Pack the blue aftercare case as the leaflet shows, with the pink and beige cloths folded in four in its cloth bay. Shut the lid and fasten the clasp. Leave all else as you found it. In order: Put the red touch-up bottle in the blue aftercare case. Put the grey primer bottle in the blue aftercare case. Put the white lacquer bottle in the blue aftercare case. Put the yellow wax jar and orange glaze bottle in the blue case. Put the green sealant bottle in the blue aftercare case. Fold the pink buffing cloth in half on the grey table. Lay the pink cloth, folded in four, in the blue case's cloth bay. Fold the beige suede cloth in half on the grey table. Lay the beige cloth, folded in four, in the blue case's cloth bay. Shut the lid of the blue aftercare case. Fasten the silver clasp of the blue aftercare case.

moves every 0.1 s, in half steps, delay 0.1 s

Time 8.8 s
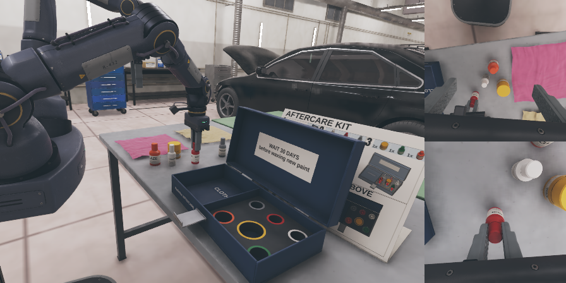C518 R494576471500600500448500586018e470480405 L442522469500600500461500592110e369435480

R525452449
R536464429
R543472414
R546476406
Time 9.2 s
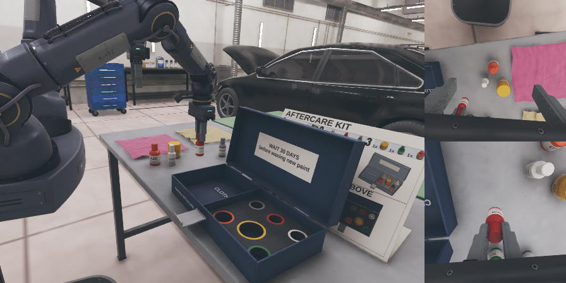C518 R500566459500600500448500586018e472473392 L442522469500600500461500592110e369435480

R546480406
R548482408
R551484407e511490432
R551488410e510498436
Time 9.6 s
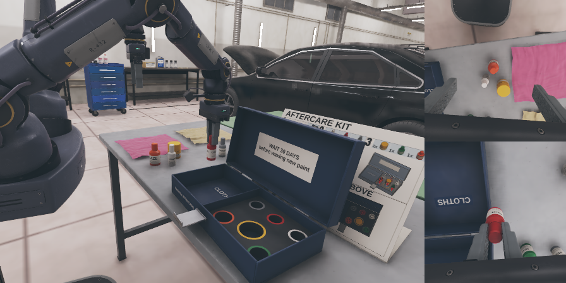C518 R511562439500600500448500586018e474468377 L442522469500600500461500592110e369435480

R552492409
R554496410
R555498411
R557500410
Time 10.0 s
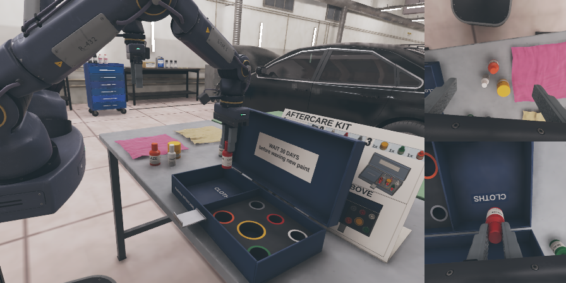C518 R523561419500600500448500586018e476469365 L442522469500600500461500592110e369436480

R554500413
R555500411
R554500413
R554500413
